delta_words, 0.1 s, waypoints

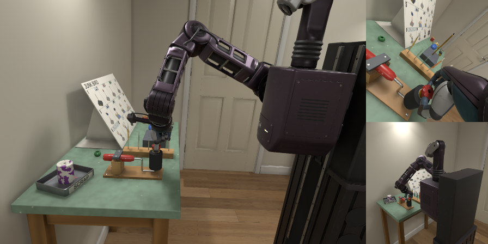R -66 306 647, -1 100 -1, -4 0 100, 12, tips 13 22 90, 14 56 91, 5 38 53, -9 35 47, -18 35 42. Base. Camera 400, 2 30 95, 100 -7 0

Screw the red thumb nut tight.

R right 0 cw 7 close 12t502508497i501491496m500500501r500500500l501499501 B500500500
